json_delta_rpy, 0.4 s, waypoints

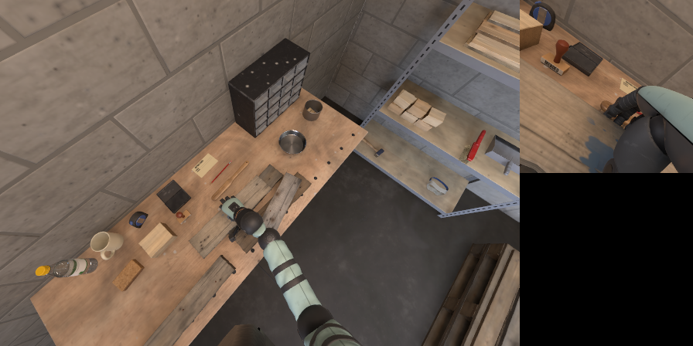R 429 -57 88, 2 4 -100, 100 -1 2, 96, tips 14 -11 123, 25 99 126, 5 100 125, -16 100 122, -38 94 107. Base. Camera 238 -41 953, 25 -26 -93, -73 -68 0

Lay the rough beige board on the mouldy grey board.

{"arm": {"position": {"x": 0.7, "y": -7.5, "z": 0.5}, "rotation": {"roll": -0.1, "pitch": 0.0, "yaw": 0.0}, "grip": 0.84, "thumb": {"thumb_x": 2.0, "thumb_y": 29.0, "thumb_z": 3.0}, "index": {"index_x": -1.0, "index_y": -16.6, "index_z": 2.0}, "middle": {"middle_x": 0.0, "middle_y": -8.0, "middle_z": 0.2}, "ring": {"ring_x": -1.0, "ring_y": -4.0, "ring_z": 1.1}, "little": {"little_x": 0.3, "little_y": 0.1, "little_z": 0.0}}, "base": {"forward": 0.0, "left": 0.4, "turn_left": 0.0}}
